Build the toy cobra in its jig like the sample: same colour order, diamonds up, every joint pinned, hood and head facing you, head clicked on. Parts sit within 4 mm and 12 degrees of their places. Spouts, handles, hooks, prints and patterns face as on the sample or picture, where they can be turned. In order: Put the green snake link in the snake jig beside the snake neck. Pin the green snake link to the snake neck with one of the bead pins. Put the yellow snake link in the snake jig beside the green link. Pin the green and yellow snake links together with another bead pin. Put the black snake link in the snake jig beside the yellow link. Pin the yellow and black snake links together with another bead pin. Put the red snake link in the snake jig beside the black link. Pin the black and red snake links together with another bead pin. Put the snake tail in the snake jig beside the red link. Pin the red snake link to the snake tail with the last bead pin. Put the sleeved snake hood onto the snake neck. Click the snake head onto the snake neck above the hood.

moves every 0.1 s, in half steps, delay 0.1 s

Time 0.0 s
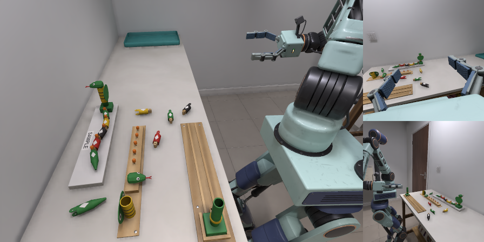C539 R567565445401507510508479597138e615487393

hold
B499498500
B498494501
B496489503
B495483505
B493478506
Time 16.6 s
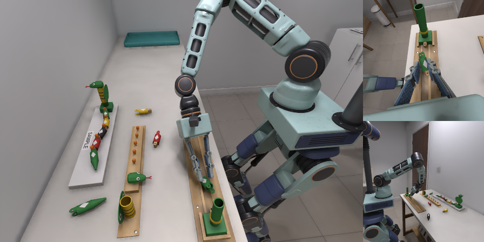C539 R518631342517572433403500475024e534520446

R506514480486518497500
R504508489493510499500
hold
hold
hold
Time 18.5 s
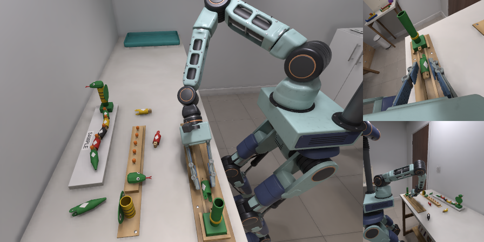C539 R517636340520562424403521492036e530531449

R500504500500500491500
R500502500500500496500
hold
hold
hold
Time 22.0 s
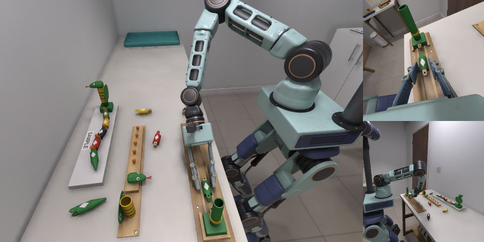C539 R518638341514564424401511491037e533532452

R502502499
R502502499500500500488
hold
hold
R504500500500498500500
hold
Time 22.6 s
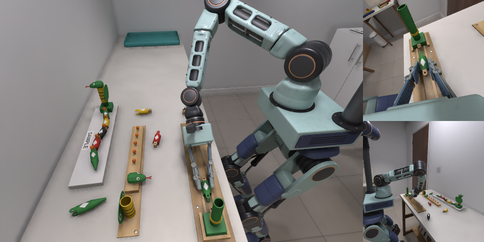C539 R517638341513564424401510491027e533532452

hold
R505500496499500503500
R503498492499500507500
R504498489498500512500
R502500488499500513500
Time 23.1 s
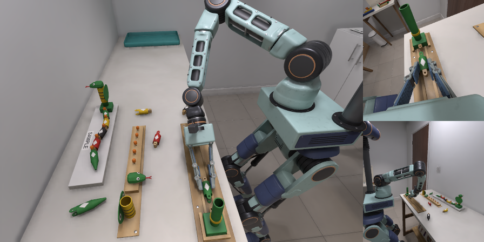C539 R518638340511564424401506490027e533532452

R502498488498500512500
R500498491499500507500
hold
hold
hold
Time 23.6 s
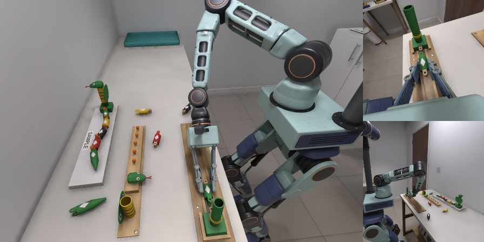C539 R519637337507564424400499491027e533533453

R498502496501500497500
R499504494503502497500
R502504488
R503502486
R502500480499500498500
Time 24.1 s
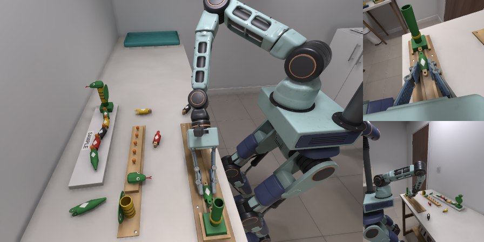C539 R519638336507565425400501491027e532532451

R502500475499500498497
R504500479
R502500488
R500500496
R501500497
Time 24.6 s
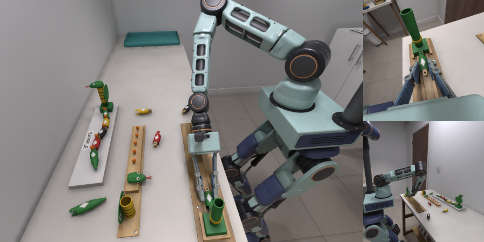C539 R519638331507565424400501491026e528533447

hold
hold
hold
R500500500500500500516
hold
hold
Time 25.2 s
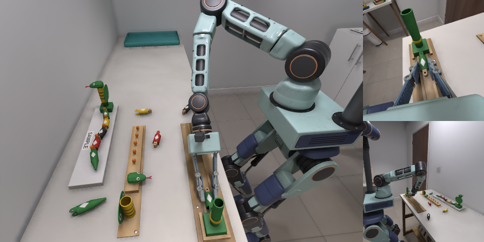C539 R519638331507565424400501491034e528533447

hold
hold
hold
R500484500
R496468502
R481458511
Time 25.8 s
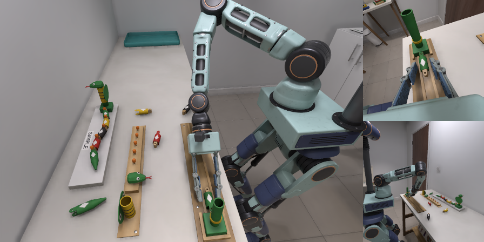C539 R519636331507565424400501491043e530530447

R461458521500500500488
R436462534e523476514
R418468542e517490514
R411476545e509500511
R409484546
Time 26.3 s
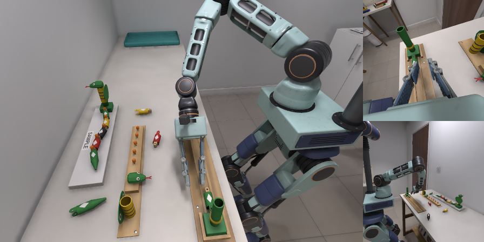C539 R506626338507565424400501491031e535524449

R410490548
R408492549499500503500
R409496546
R409502546
R411508545e474542491
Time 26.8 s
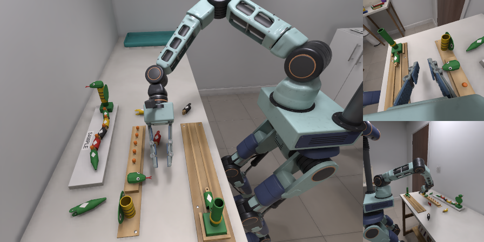C539 R481623352507565424400500491031e533527449

R411514545
R422522541
R433530536
R455536522
R476536510
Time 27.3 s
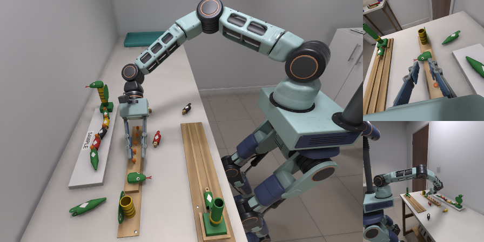C539 R458629364508565424400501490031e524542444

R489528505
R496518502
R500510500
hold
hold
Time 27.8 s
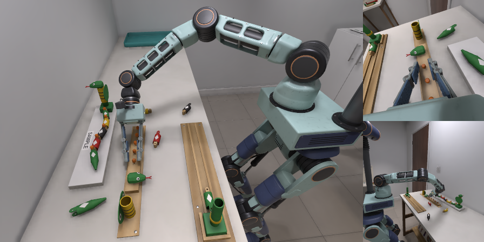C539 R456635365507565424400500491031e523546444

R500500500
hold
hold
R500500500498500501479
hold
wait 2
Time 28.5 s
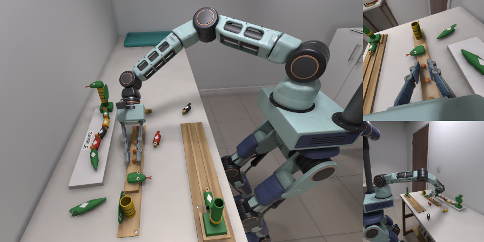C539 R456635366507564424400500491019e523546444

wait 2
R500500500500500500497
R500500500500500500497
R500500500500500500497
R500500500500500500497
R500500500500500500497
R500496500500500500497
R500488500500500500497
R500478500500500500497
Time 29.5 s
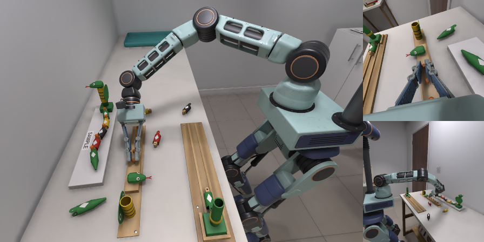C539 R456633365507564424400500491012e523545444

R500470500500500500497
R510462493502500499497
R529454481502500499497e517460510
R550454465500500500505e526450515
R571462454e530444513
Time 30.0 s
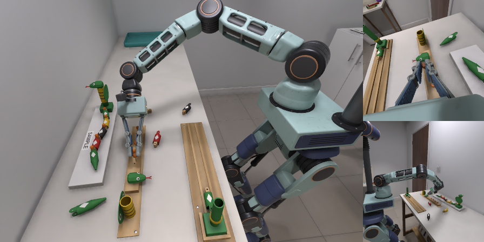C539 R462623361507565424400500491012e527535446

R584470444e530444509
R590476441e527452506
R590482441500498500500e524456500
R590486441e518464496
R593490438e515468494
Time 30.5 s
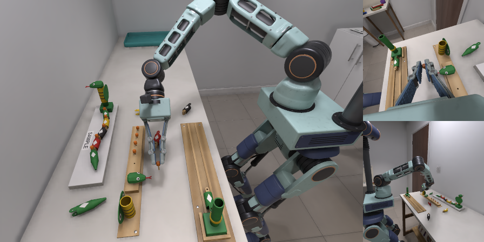C539 R483617346506565424400499491012e533523447

R589496439e509476490
R589502439502500499500e504480485
R592506440e498482481
R585512445e489492479
R574518450
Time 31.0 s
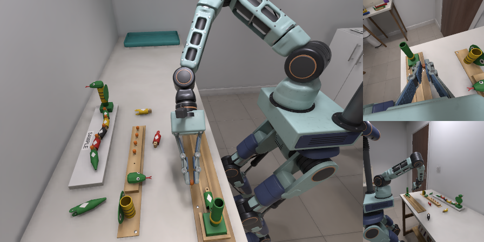C539 R510617328506566425400499492012e535516442

R557524460500498500500
R541528474
R524526485
R510520493
R504514498
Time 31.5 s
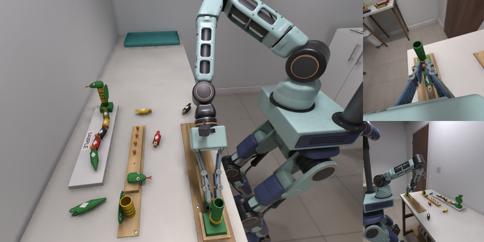C539 R520624321507566425400499491012e529520438

R502508499
hold
hold
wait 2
R498502501
R498506501
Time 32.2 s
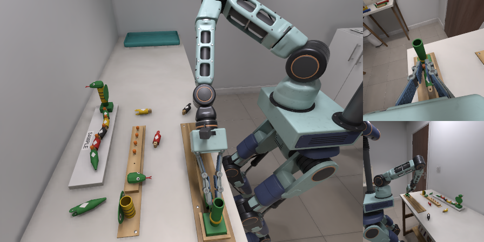C539 R520625321507566425400499491012e529521438

R500510500
R500510500
R500510500
R500512500
hold
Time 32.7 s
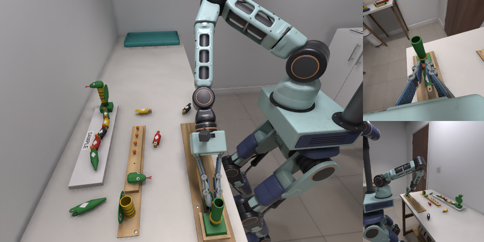C539 R520628321507566425400499491012e527524438

R500504500
hold
hold
hold
R500508500
R500514500
